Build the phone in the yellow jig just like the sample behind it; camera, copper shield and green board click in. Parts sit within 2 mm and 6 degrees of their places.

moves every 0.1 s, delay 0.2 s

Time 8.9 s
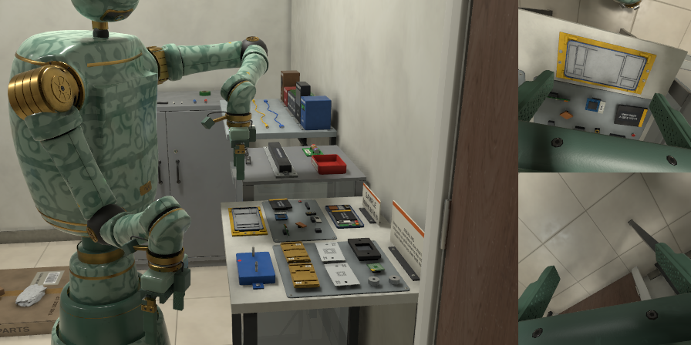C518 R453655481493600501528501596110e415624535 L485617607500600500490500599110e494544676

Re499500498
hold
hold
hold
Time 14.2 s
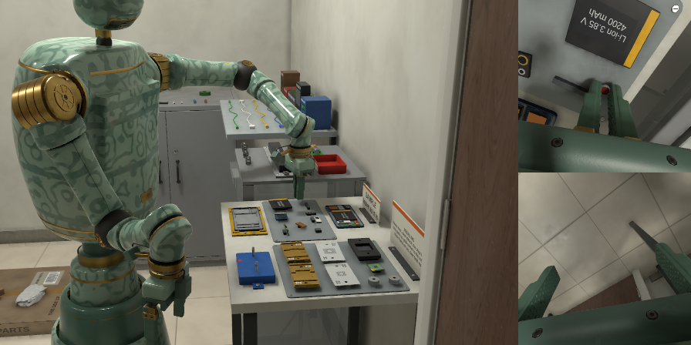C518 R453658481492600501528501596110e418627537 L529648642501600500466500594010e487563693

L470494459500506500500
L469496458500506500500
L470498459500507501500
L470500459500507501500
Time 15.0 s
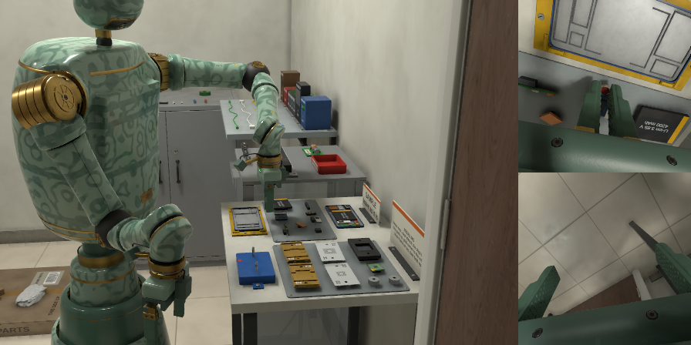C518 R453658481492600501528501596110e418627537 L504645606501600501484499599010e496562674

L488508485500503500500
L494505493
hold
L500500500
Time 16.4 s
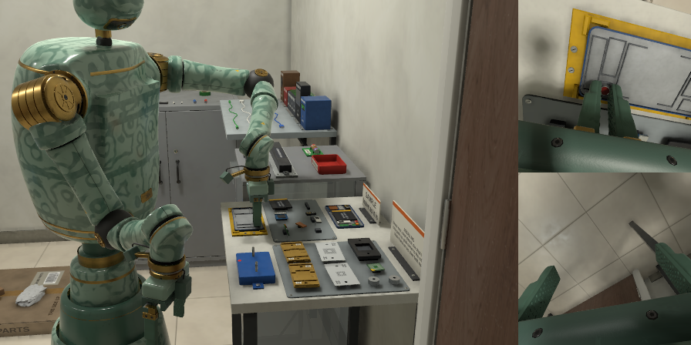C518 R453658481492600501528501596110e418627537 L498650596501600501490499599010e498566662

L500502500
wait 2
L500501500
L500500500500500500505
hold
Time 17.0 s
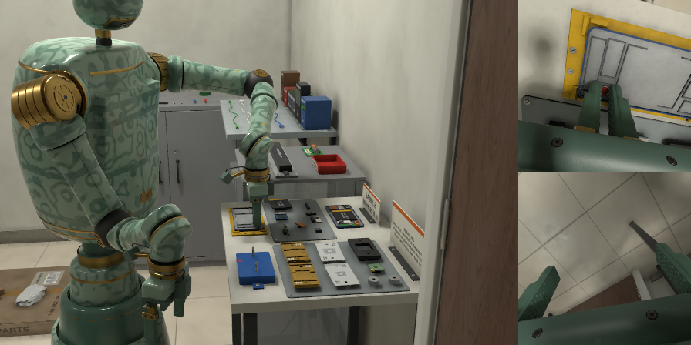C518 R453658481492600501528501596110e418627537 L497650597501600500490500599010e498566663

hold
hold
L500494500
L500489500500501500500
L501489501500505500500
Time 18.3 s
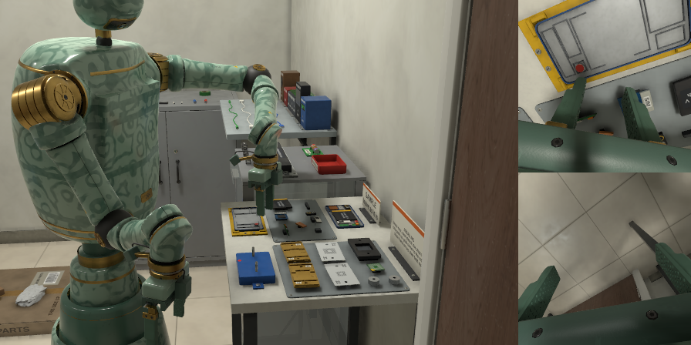C518 R453658481492600501528501596110e418627537 L504643604501600500552500585042e497564670

L515499517500539499500
L514501516501537500500
L513502514501534500500
L509504510500526500500
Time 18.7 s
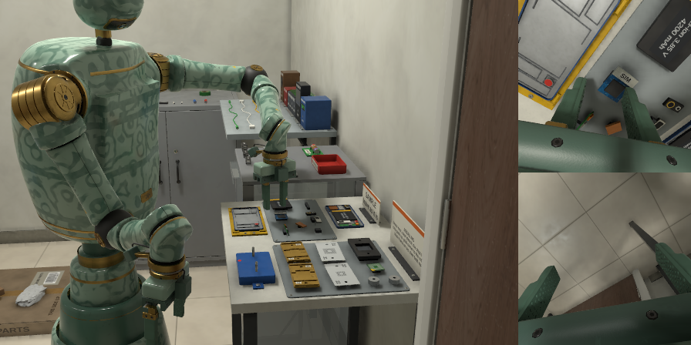C518 R453658481492600501528501596110e418627537 L510643610501600499587499550042e495565677

L504505506500517500500
L502503502500509499500
hold
hold
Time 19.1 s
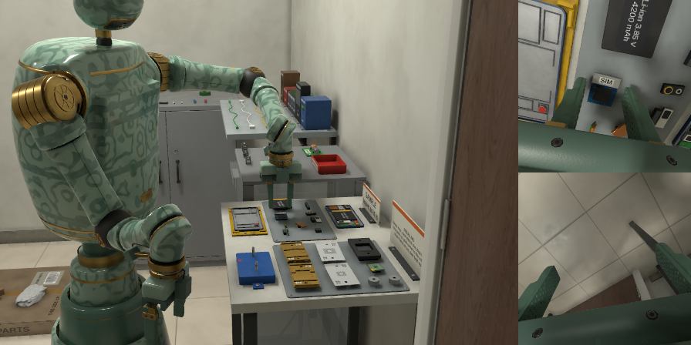C518 R453658481492600501528501596110e418627537 L514644614500600500599500513042e493567680

hold
L500504500
L500509499
L500510500
L500508500
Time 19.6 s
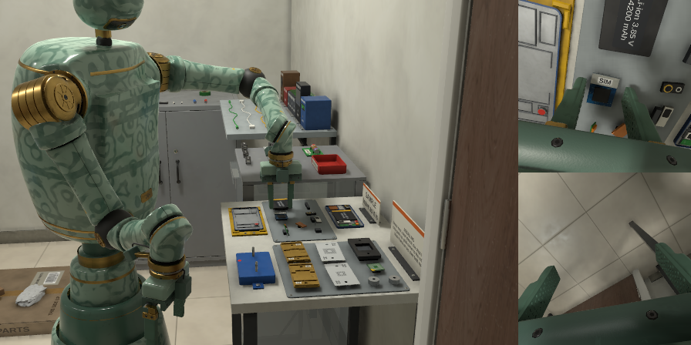C518 R453658481492600501528501596110e418627537 L514645615501600500599499510042e493567680

L500506500
L499504500
hold
hold
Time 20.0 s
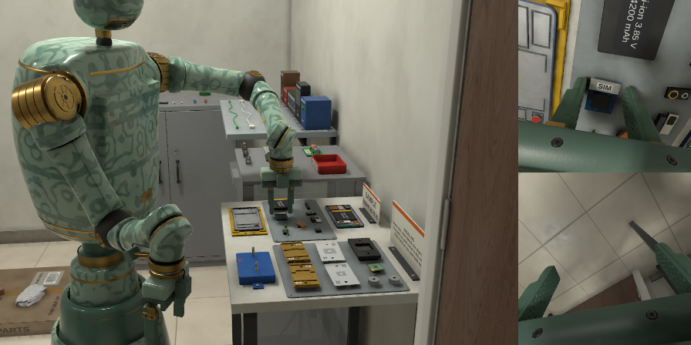C518 R453658481492600501528501596110e418627537 L514649614501600500599499510042e493570679

hold
L500500500500501500488
hold
L500500500500500500500
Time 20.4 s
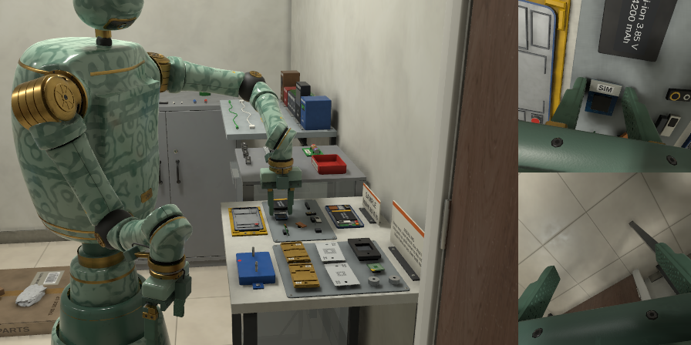C518 R453658481492600501528501596110e418627537 L514650614501600500599499510037e493570679

hold
L500500500500500500496
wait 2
L499496500
L499492500500501500500
L498490501500505500500
L495492502500512500500
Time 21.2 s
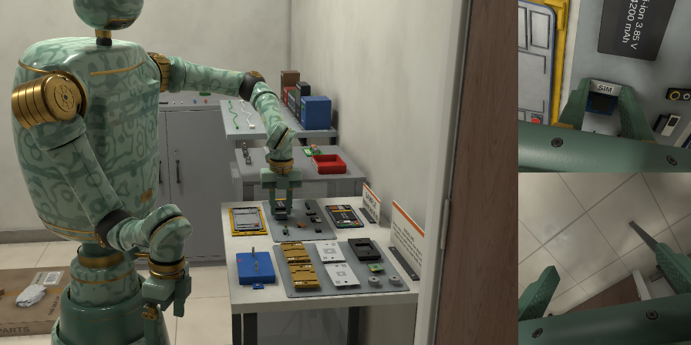C518 R453658481492600501528501596110e418627537 L514649614501600500600499510033e493570679

L489492504500522500500
L484493506500530500500e497495509
L479494507500535500500
L477497508500538500500
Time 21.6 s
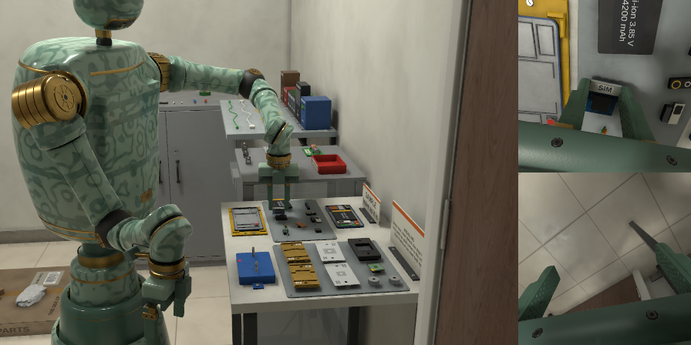C518 R453658481492600501528501596110e418627537 L512646615501600500600499492033e492568681

L476499508500539500500
L476500508500538500500
L477501508500538500500
L477503508501538500500
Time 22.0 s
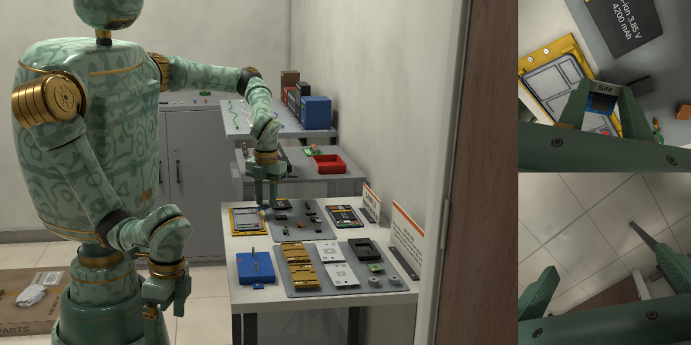C518 R453658481492600501528501596110e418627537 L503644618501600500581499441033e490568686

L478505508501537500500
L481506507500534501500
L487507505500526501500
L492507502500517500500
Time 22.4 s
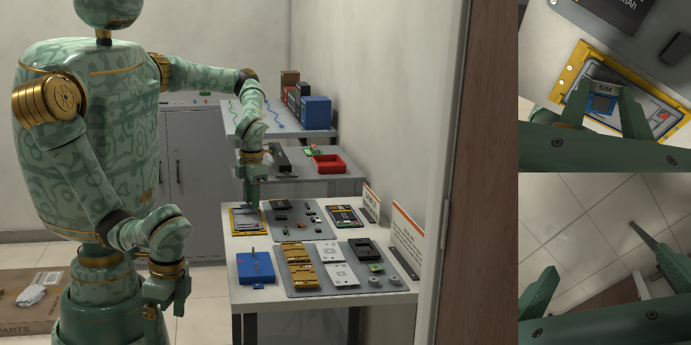C518 R453658481492600501528501596110e418627537 L494645621502600500543499410033e487569690

L497504501500508500500
L499501500500503500500
hold
hold
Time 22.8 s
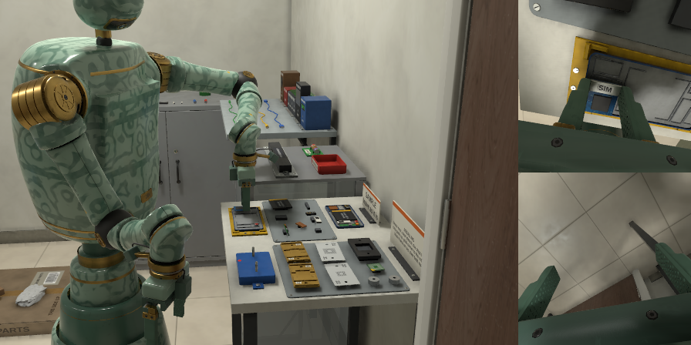C518 R453658481492600501528501596110e418627537 L489648623501600500510500401033e486571692

L500502500
L500504500
L500504500
L500502500
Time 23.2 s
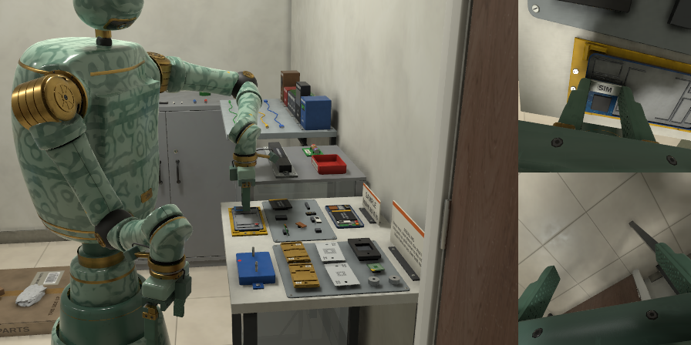C518 R453658481492600501528501596110e418627537 L489649623501600500510500400033e486571691

L499502500
L499502500
hold
hold
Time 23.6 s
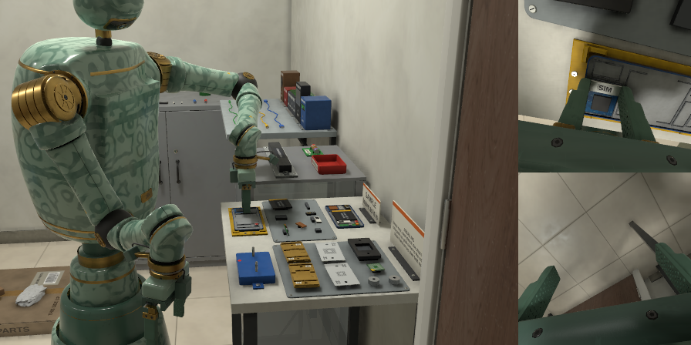C518 R453658481492600501528501596110e418627537 L490650623501600500510500400033e486572691

L500501500500500500510
L500501500500500500505
hold
hold
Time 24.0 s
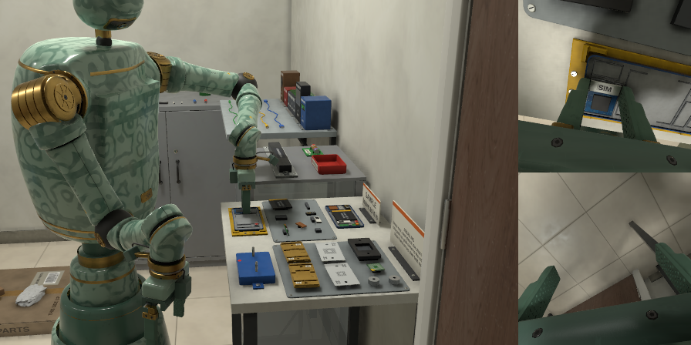C518 R453658481492600501528501596110e418627537 L489650623501600500510500400041e486572691

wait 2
L500495500
L500489500
L504486497499503501500
L510487493499507503500
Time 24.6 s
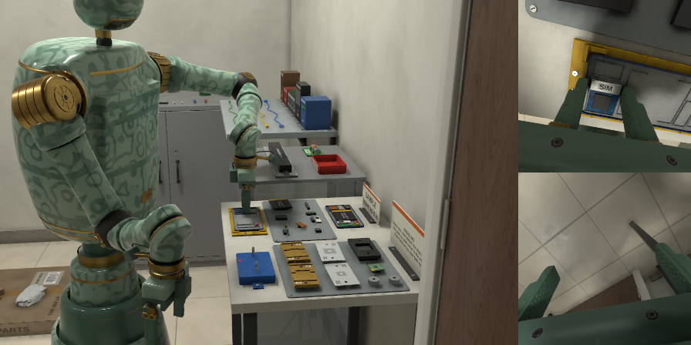C518 R453658481492600501528501596110e418627537 L490649623501600500510500400038e486572691

L521489486499512506500
L531490479498516509489
L538492474497519510500
L542493472496520510500
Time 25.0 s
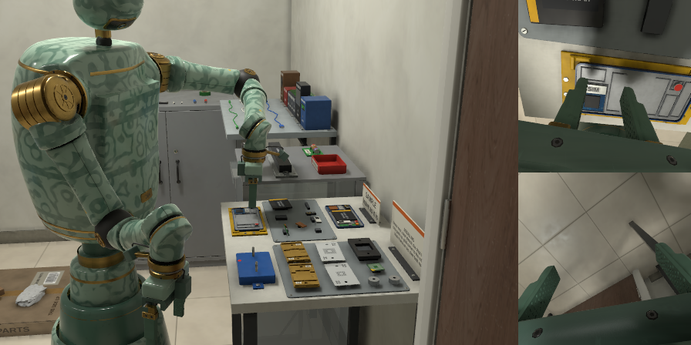C518 R453658481492600501528501596110e418627537 L496644619494600499497499400033e488569689

L542496472495520510500
L542499472494520510500
L540503473494520509500
L536505476494518508500
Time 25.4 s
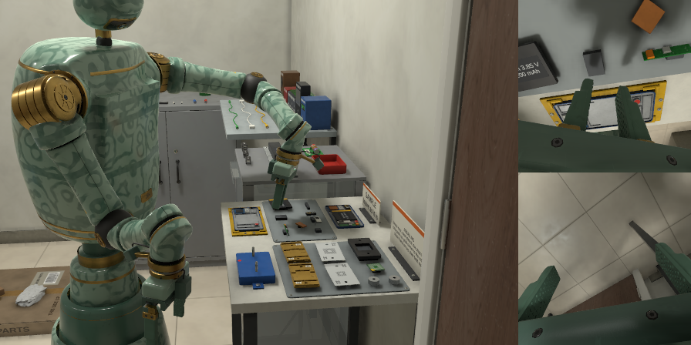C518 R453658481492600501528501596110e418627537 L514642607478597497469491405027e495570674

L525508483495513506500
L515509490496508503500
L506507496498504501500
hold
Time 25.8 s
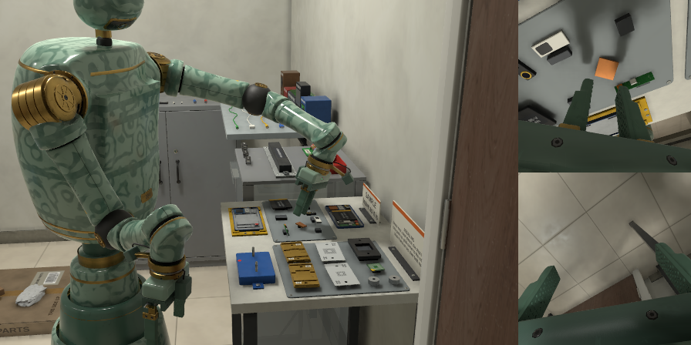C518 R453658481492600501528501596110e418627537 L527644598466594496450478416027e497575653

hold
L500500501
hold
hold
L498504500501500499500
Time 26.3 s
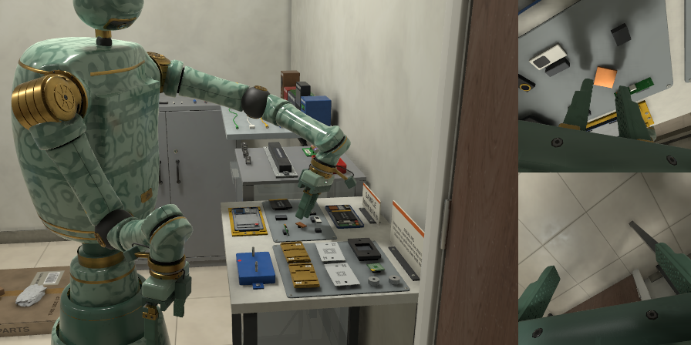C518 R453658481492600501528501596110e418627537 L528645598465594496449477417027e497577649

L496508500
L496509500
L497508501e500500500
L497505500e500499500
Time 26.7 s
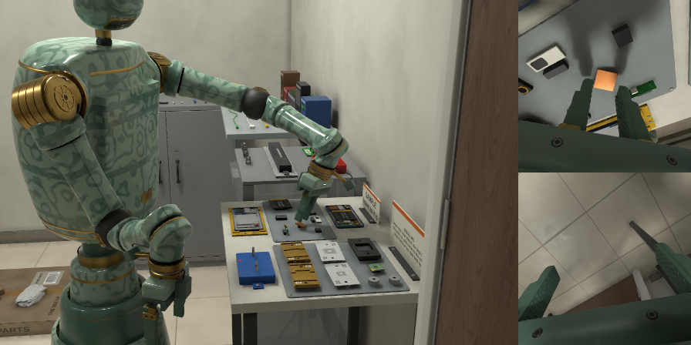C518 R453658481492600501528501596110e418627537 L527648598466594497449478417027e497577650

L498503500
hold
hold
hold
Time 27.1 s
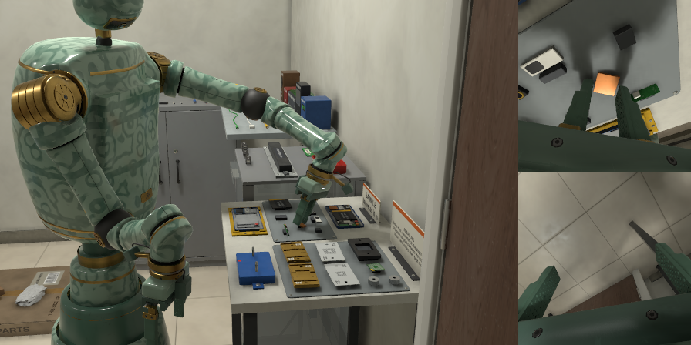C518 R453658481492600501528501596110e418627537 L526650598466594497448478417027e497578650

L500499500501500499493
hold
L499500500500500500500
L499500500
hold
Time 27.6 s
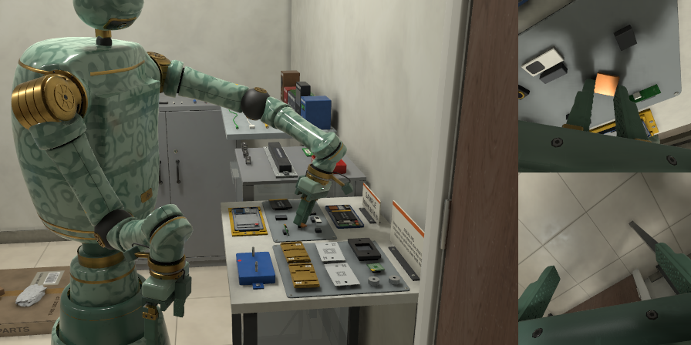C518 R453658481492600501528501596110e418627537 L526650598467594498448480417024e497578649

L499500500500500500496
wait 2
L500494500
L499488501
L495486503501497499500
L488488507502494497500
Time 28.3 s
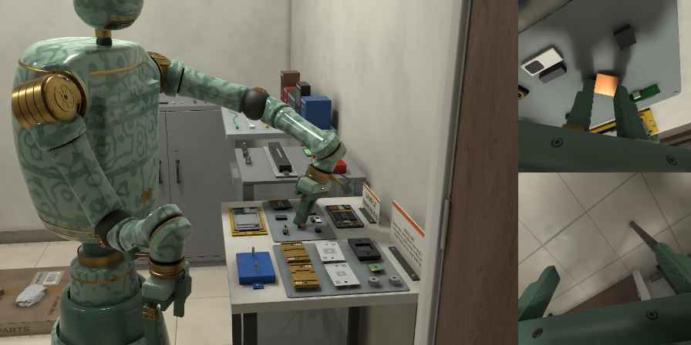C518 R453658481492600501528501596110e418627537 L526649598466594497448479417023e497577650

L476489514504489495500
L463491521505484494490
L455494525505481493500
L452497527505480492500
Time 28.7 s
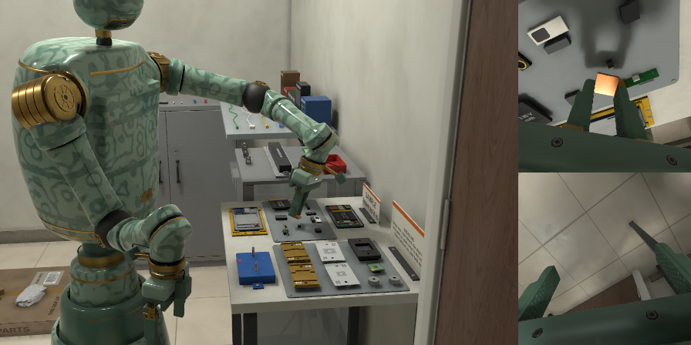C518 R453658481492600501528501596110e418627537 L523645600470595497453483413023e497574660

L451500528505479491500
L452503527505479490500
L454506526504481490500
L459508524503483491500e489499521
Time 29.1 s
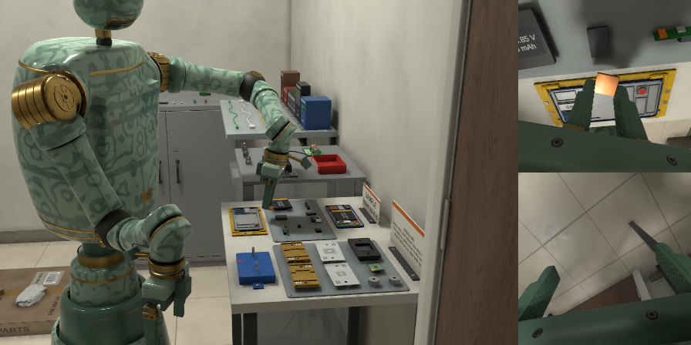C518 R453658481492600501528501596110e418627537 L502643611485599498481495402023e493569680

L470510517502487493500
L483510510501491495500
L492507505501495497500
hold
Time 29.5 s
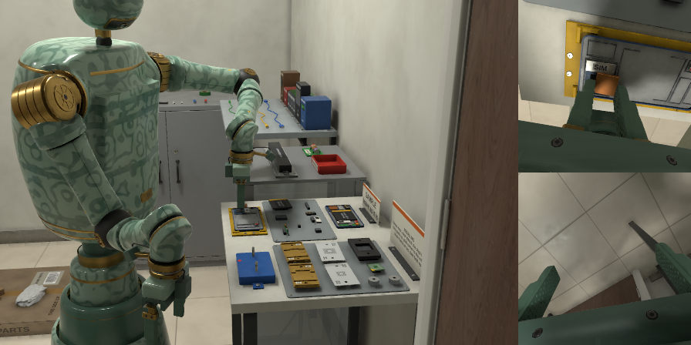C518 R453658481492600501528501596110e418627537 L485646621499600499506499400023e488569690

hold
hold
L501502500
L501504500
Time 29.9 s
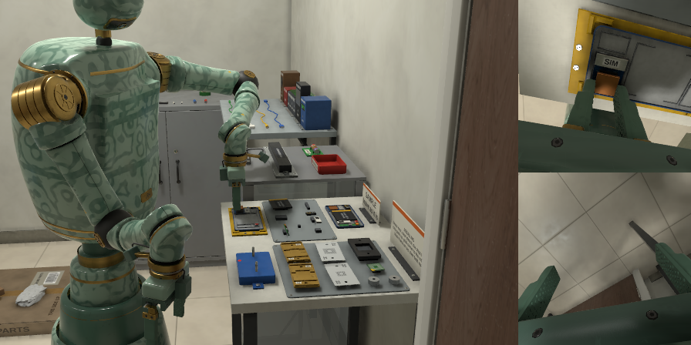C518 R453658481492600501528501596110e418627537 L483648622502600500510500401023e487570690

L500504500
L499503500
L499502501
L500502501
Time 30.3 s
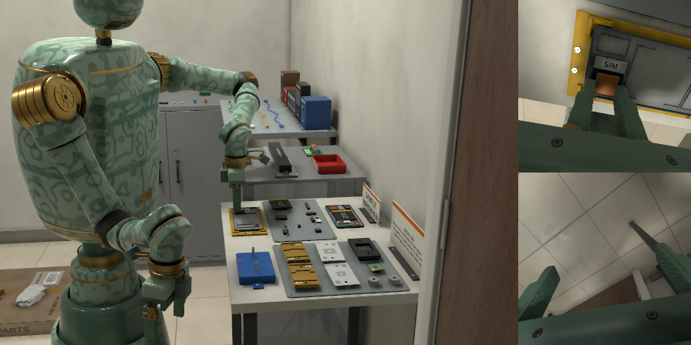C518 R453658481492600501528501596110e418627537 L483649622502600500510500400023e487571690

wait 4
L500502500
L500504500
L500505500
L500507500
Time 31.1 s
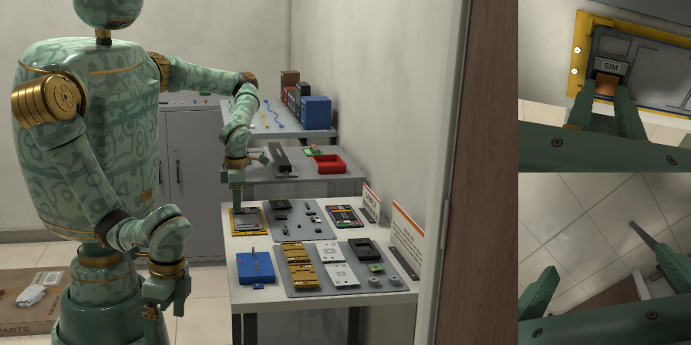C518 R453658481492600501528501596110e418627537 L483650622502600500510500400023e487572690

L500507500
L500508500
hold
hold
L500506500
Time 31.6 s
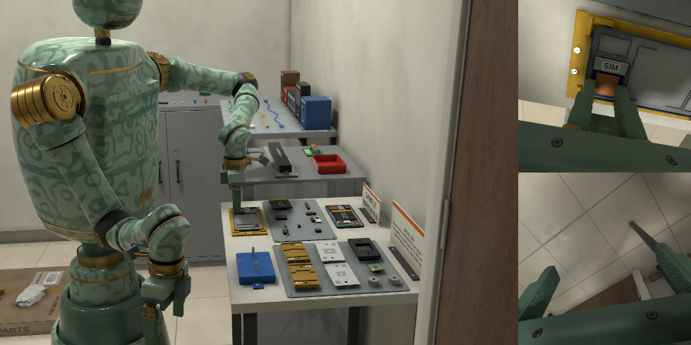C518 R453658481493600501528501596110e417627537 L483650622502600500510500400023e487572690

L500504500
L500502500
L500500500500500501510
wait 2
L500500500
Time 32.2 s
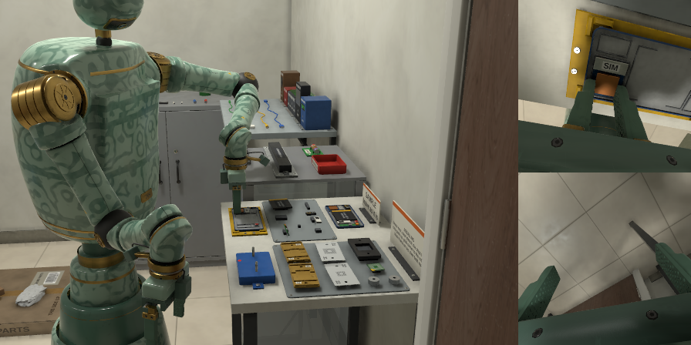C518 R453658481492600501528501596110e418627537 L483650622501600500510500400033e487572690

hold
L500500500500500499492
hold
hold
hold
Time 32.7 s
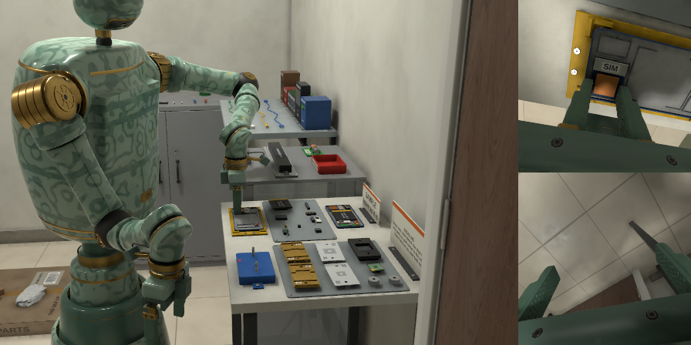C518 R453658481492600501528501596110e418627537 L483650622501600500510500401028e487572690

hold
L500494500
L500489499499500501500
L504488496499499502500
L510489491499499504500
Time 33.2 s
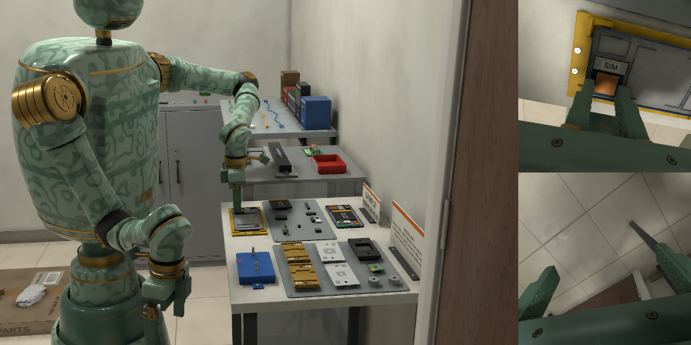C518 R453658481492600501528501596110e418627537 L483649622502600500510500400025e487571690

L520491481499500507500
L529492472499500509539
L536494467499499511500
L538496465499499512500
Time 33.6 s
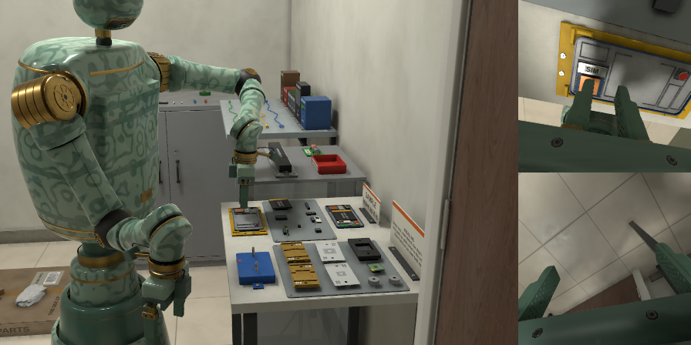C518 R453658481492600501528501596110e418627537 L489645616494600499511500401025e489569687

L539497464498499512500
L539499464498499511500
L537503466498499511500
L533506469499499510500
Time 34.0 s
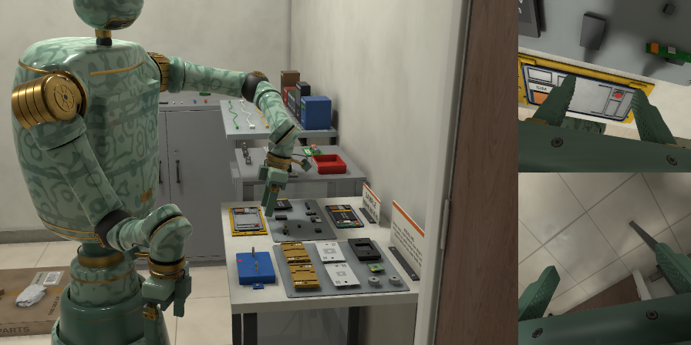C518 R453658481492600501528501596110e418627537 L506643602476597497512500401064e496569671

L524508478499499507500
L514508487499499504500
L506506495
L502503499500500500500
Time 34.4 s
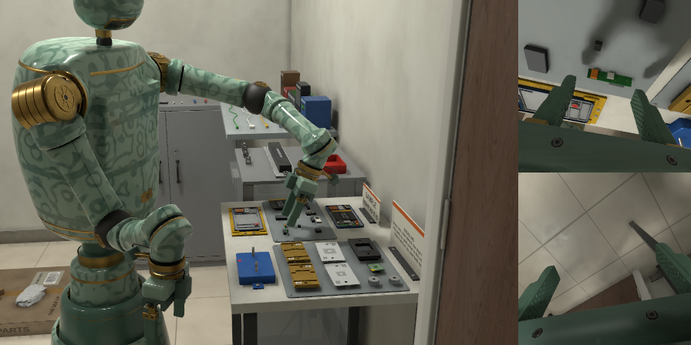C518 R453658481492600501528501596110e418627537 L518645590463593495513500401064e498574651

hold
hold
hold
hold
hold
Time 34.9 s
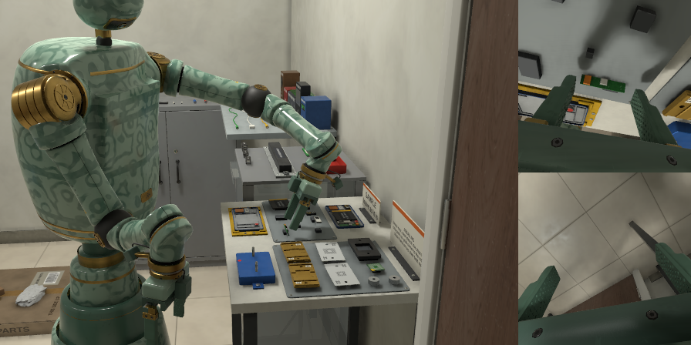C518 R453658481492600501528501596110e418627537 L519647589462592495513500401064e497575647

L500500501
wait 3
L497503500
L495507500
L495509500
L496508500
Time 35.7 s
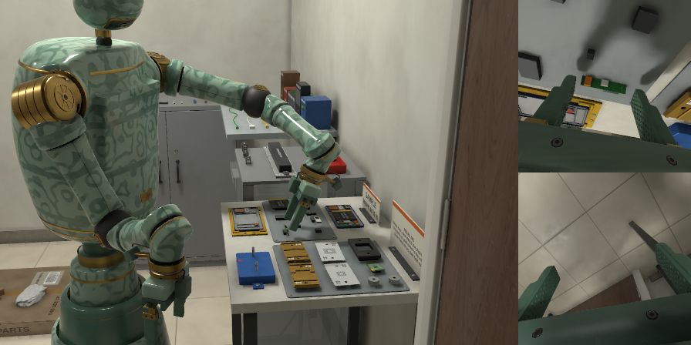C518 R453658481492600501528501596110e418627537 L519648590462592495514500401064e497576647

L497505500
L498503500
hold
hold
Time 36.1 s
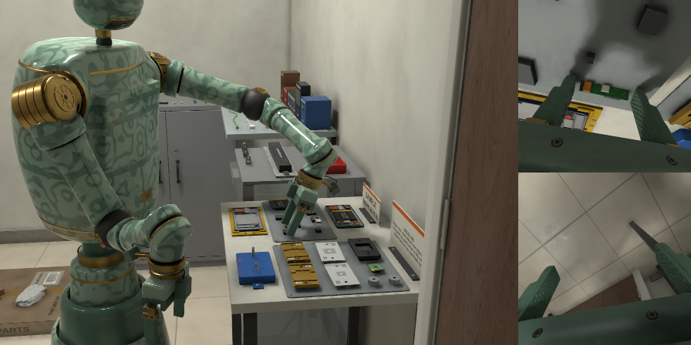C518 R453658481492600501528501596110e418627537 L517651590462592495514500401064e497577647

hold
L500499500501500500488
hold
L500499500500500500500
hold
